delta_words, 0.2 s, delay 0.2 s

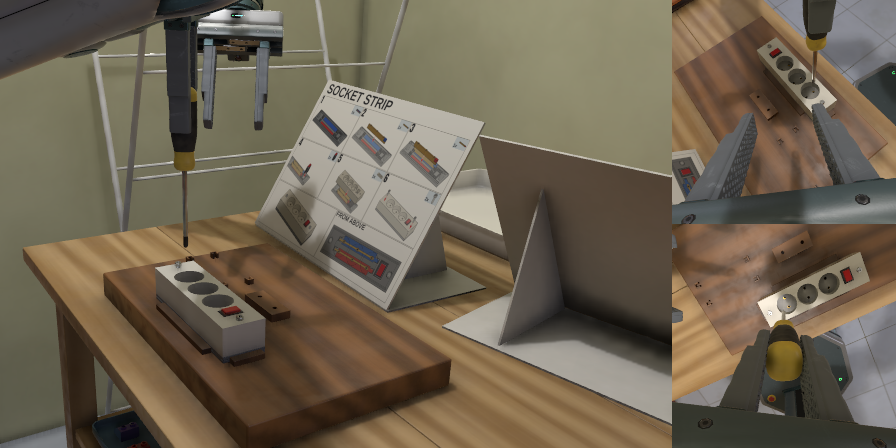R -175 181 896, 0 100 0, 0 0 -100, 29. L -131 200 1018, 4 75 -66, -100 0 -6, 56. Base. Camera 463, 1 32 95, 100 -5 0

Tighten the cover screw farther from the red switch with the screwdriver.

R left 17 up 1 away 25 ccw 37 close 10 L right 0 B500500500
